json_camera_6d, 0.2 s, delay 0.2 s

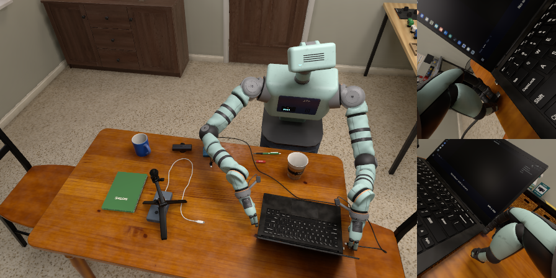R 189 331 1255, 30 76 58, 9 58 -81, 20, tips 12 17 105, 13 62 105, 5 37 62. L 548 404 1188, 14 76 64, 28 -65 71, 6, tips 13 -29 104, 18 -48 105, 4 -48 106. Base. Camera 1151, -4 -72 -69
{"right": {"position": [0.189, 0.331, 1.255], "rotation": [0.948, -0.298, -0.109, 0.091, 0.584, -0.807], "gripper": 0.020, "thumb": [0.012, 0.017, 0.105], "index": [0.013, 0.062, 0.105], "middle": [0.005, 0.037, 0.062]}, "left": {"position": [0.548, 0.404, 1.188], "rotation": [-0.950, -0.079, 0.301, 0.278, -0.647, 0.710], "gripper": 0.006, "thumb": [0.013, -0.029, 0.104], "index": [0.018, -0.048, 0.105], "middle": [0.004, -0.048, 0.106]}, "base": [0.000, 0.000, 0.000]}

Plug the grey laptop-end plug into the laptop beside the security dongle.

{"right": {"position": [0.188, 0.333, 1.256], "rotation": [0.921, -0.163, -0.353, -0.165, 0.659, -0.734], "gripper": 0.021, "thumb": [0.012, 0.017, 0.105], "index": [0.012, 0.063, 0.105], "middle": [0.005, 0.037, 0.062]}, "left": {"position": [0.544, 0.403, 1.191], "rotation": [-0.945, -0.078, 0.318, 0.292, -0.640, 0.710], "gripper": 0.000, "thumb": [0.014, -0.048, 0.096], "index": [0.017, -0.038, 0.100], "middle": [0.004, -0.039, 0.102]}, "base": [0.000, 0.000, 0.000]}
